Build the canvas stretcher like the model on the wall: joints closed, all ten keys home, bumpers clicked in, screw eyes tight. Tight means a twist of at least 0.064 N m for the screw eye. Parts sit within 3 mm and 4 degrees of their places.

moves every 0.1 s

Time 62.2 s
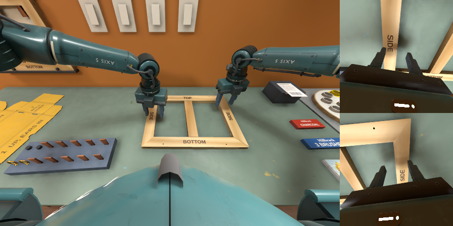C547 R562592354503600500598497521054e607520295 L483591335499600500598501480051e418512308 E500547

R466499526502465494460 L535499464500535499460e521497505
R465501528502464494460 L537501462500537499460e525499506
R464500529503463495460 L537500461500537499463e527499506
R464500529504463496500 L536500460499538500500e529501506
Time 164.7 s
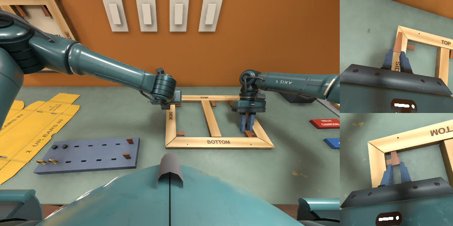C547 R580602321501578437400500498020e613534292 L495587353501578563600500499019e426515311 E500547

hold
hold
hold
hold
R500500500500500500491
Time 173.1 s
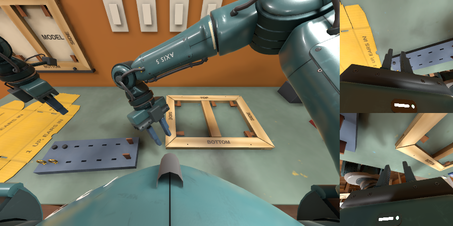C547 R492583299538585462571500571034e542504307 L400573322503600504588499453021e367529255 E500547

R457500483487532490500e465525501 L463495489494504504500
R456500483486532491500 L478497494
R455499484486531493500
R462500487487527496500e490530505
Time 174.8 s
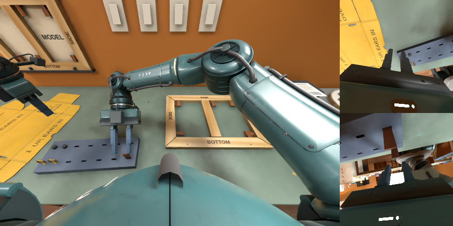C547 R463584288505559419600500506029e528527310 L392572320500600500587499450021e366530252 E500547

R504519500
R502516501
R500509501e500509501
hold
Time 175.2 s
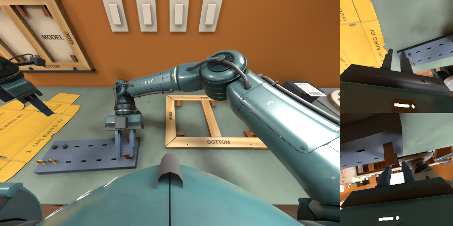C547 R464590288505558419600500506029e528531310 L392572320500600500587499450021e366531252 E500547

hold
R500501500500500500471
hold
hold
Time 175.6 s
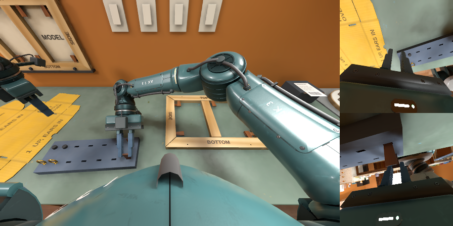C547 R464590288504558419600500506020e528532310 L392572320500600500587499450021e366531252 E500547

R500500499
hold
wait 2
R500489500
R501477500
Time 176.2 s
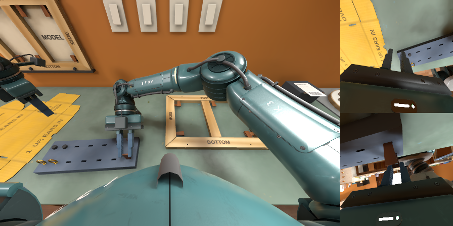C547 R464588288505558419600500506019e529531310 L392572320500600500587499450021e366531252 E500547

R504468502502497500500 L500500500
R509467505505491501500
R519475510509481502500
R527487515514472503500 L502500500499500500513
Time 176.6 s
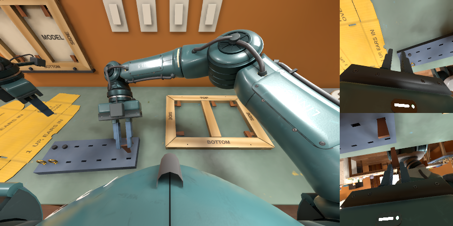C547 R466577290511562423599501515019e530522309 L392572320500600500587499450021e366531252 E500547

R530498518516467505500 L510502498497498502500
R531505520516466507500 L520503495493495504500e504488514
R530508521514466509500 L533505491489492506500e509483527
R529509522513466510500 L544506488485489507500e514477536
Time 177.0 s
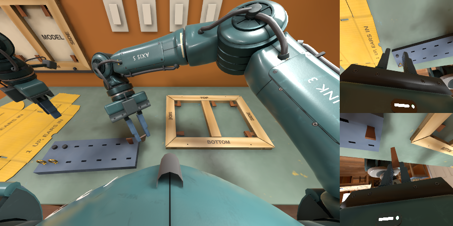C547 R481577298536581454578501563019e532513308 L400573318496599490590500456034e368526258 E500547

R527509521512466512500 L553508485481487507500
R526508520511466514500 L558507484479486507500
R525508520508466516500e539485502 L561507484478485506500
R524508519506466516500e544491503 L562507484478485505500
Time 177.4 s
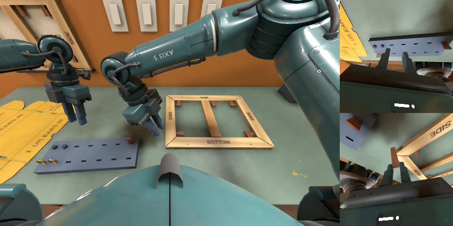C547 R491580306535592483544500590019e545506308 L420575313490593465596500472034e379518279 E500547

R523507518504466516500e549498503 L563507484478485504500
R523507517502466517500 L563506484478485503500
R523507516500467517500 L559505486479486501500
R523507514498467517500 L553504488481487500500e532509529
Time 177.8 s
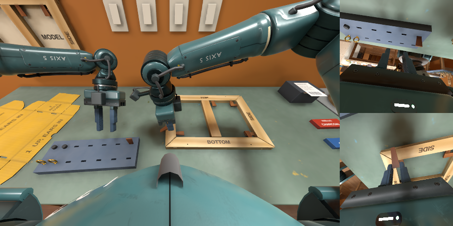C547 R501584314512599501490500599019e567508309 L449578305496574433600500495034e395518297 E500547

R522507513495466516500 L542503491485490499500
R523507513493466515500 L530502493490493499500
R523507512492466514500 L516501497495496499500
R524506510490466514500
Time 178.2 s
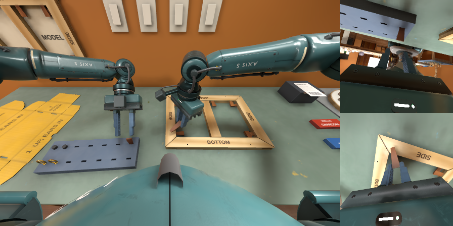C547 R511587320489599492445500583019e589519306 L462579302504563422600500505034e403521303 E500547

R525505510488465512500
R527506510486465511500
R527506509485465509500
R528505508484466507500 L500500500
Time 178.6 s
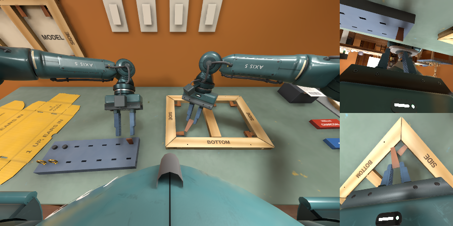C547 R522589324483593466412500547019e596530304 L462579303505563422600500506034e403521303 E500547

R528507508484466505500
R527510509485468504500e479512512
R520516507489476502500
R512519504494486500500
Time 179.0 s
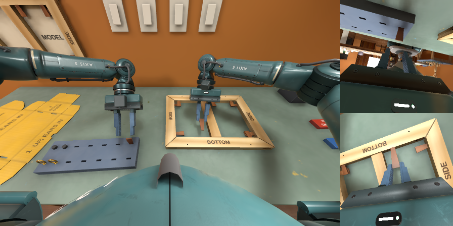C547 R533593327496582443400499506019e590536308 L462579303505563422600500506034e403521303 E500547

R505515501
R501506500500498500500
R500500500
R500499500500500500500
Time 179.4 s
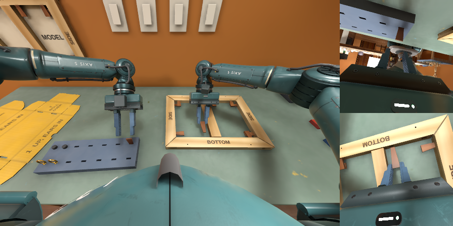C547 R534597327500581442400500500019e588538309 L462579303505563422600500506034e403521303 E500547

hold
R500500500
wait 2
L500509500499500500495
L500517501499500501500
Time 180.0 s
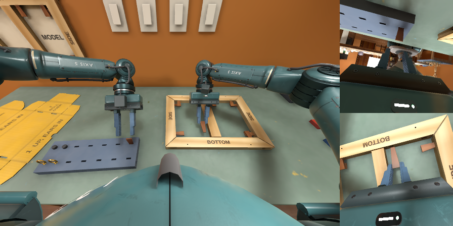C547 R534597327500581442400500501019e588538309 L462580303505563422600500506032e403522304 E500547

L500520501
L501516500
L500510499
hold
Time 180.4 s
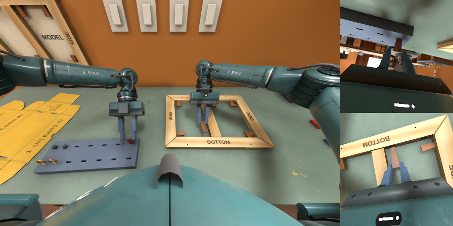C547 R534597327500581442400500501019e588538309 L462587303504562422600501506029e404526305 E500547

L500500500
L500499500500500500471
hold
hold
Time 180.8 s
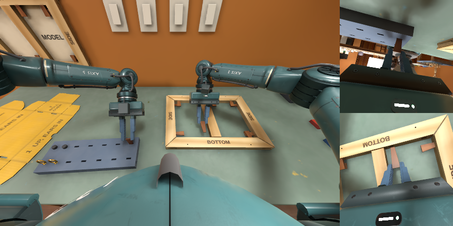C547 R534597327500581442400500501019e588538309 L462587303504562422600501506020e404526305 E500547

hold
hold
hold
L500489500
L500479501501501500500
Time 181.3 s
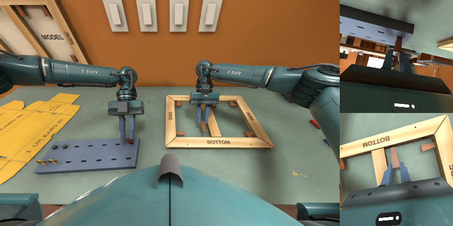C547 R534597327500581442400500501019e588538309 L462584303504562422600501506019e404525305 E500547

L500476504505509500500
L500480507509519499500e515479503
L500489510513527498500
L501498513515532497500
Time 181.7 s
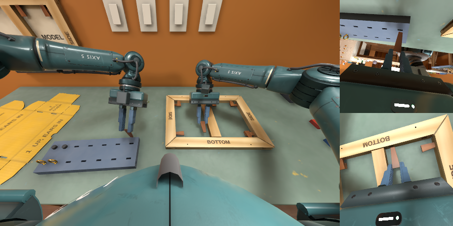C547 R534597327500581442400500501019e588538309 L462577306484573434597500477019e409517305 E500547

L501504514516533495500
L502505515516534492500
L503505515515534490500
L505505515513533489500
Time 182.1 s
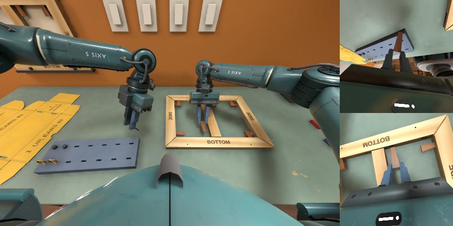C547 R534597327500581442400500501019e588538309 L463579313468587464574500433019e413514307 E500547

L506505515512533488500
L507505515510533486500e490498495
L508505514508534485500
L508504513507534484500
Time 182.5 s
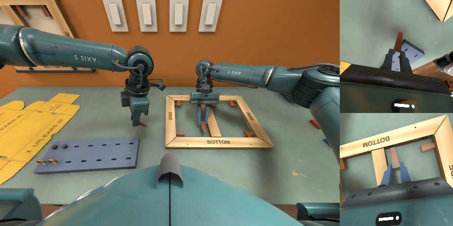C547 R534597327500581442400500501019e588538309 L466581319475596491534500406019e410514305 E500547

L509504512505533483500
L509504511502533483500
L510503510500534483500
L510503510499534483500
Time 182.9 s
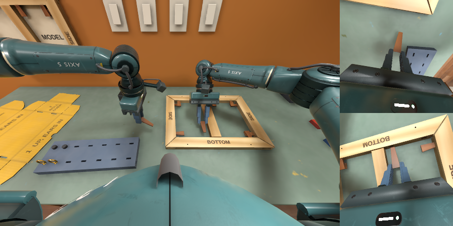C547 R534597327500581442400500501019e588538309 L470583323498600500486500401019e401519302 E500547

L510503509497534483500e486515494
L509503508494534484500
L509502506492534485500
L508502505491534486500
